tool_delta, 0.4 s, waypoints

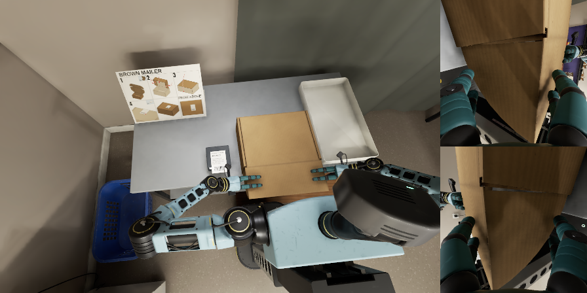R 432 963 229, -83 55 -1, 54 82 17, 112, tips 18 -64 132, 19 66 131, -19 65 131, -19 -64 131. L 110 963 195, 82 55 16, 56 -82 -6, 112, tips 18 64 132, 19 -66 131, -19 -66 131, -19 64 132. Base. Camera 1060, -3 93 37, 100 3 0

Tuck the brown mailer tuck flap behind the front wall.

R500495496500500500500t501499500i500499500m500500500r500505503 L501505497500500500499t500502499i500500500m500500500r500494502 B500500500
